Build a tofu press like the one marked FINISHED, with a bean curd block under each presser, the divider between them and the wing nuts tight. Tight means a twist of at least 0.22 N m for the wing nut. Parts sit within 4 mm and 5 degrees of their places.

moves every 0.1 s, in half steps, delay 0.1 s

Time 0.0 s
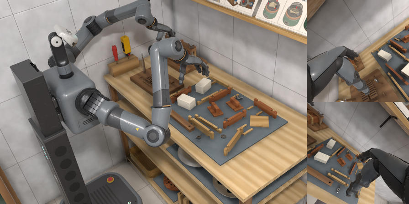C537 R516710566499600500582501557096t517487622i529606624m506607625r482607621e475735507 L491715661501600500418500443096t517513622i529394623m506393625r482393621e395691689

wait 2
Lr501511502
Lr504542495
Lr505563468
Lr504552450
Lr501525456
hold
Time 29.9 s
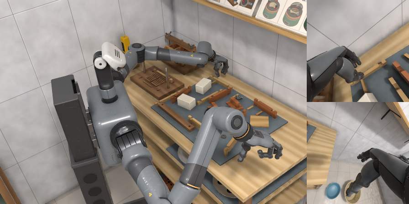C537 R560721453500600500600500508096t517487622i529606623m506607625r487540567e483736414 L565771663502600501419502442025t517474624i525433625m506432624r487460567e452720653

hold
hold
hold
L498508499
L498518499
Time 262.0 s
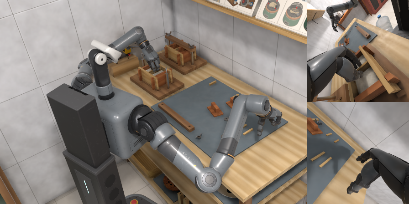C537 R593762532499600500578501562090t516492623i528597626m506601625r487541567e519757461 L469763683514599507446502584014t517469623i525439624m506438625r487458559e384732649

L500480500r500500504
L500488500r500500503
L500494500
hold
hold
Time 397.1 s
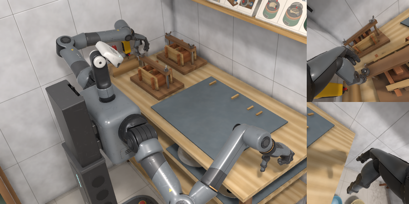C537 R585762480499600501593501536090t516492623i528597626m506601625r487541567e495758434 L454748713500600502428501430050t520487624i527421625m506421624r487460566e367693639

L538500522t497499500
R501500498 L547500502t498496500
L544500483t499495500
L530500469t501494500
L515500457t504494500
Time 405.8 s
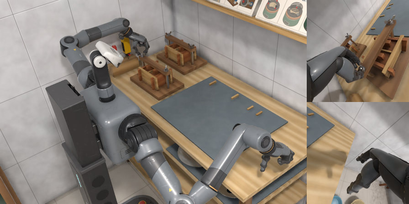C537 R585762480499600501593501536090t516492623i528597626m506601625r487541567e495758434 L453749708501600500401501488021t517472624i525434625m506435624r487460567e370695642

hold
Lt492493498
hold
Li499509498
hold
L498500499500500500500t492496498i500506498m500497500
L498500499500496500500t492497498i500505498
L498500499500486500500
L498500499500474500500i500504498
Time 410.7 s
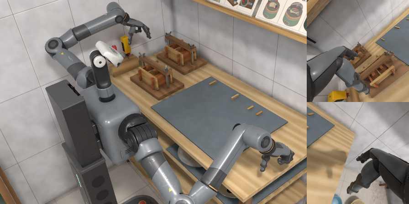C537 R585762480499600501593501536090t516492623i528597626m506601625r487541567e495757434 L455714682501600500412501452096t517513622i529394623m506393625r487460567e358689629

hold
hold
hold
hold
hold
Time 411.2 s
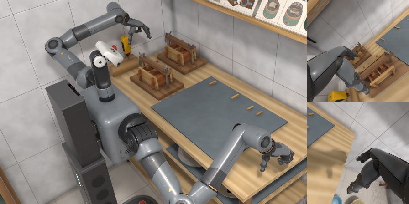C537 R585762480499600501593501536090t516492623i528597626m506601625r487541567e495757434 L455714682501600500412501452096t517513622i529394623m506393625r487460567e358689629

hold
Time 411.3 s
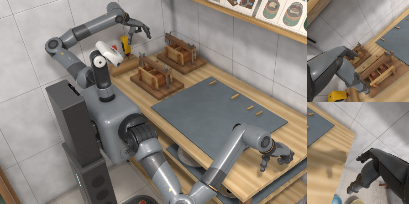C537 R585762480499600501593501536090t516492623i528597626m506601625r487541567e495757434 L455714682501600500412501452096t517513622i529394623m506393625r487460567e358689629

hold
hold
hold
hold
hold
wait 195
done
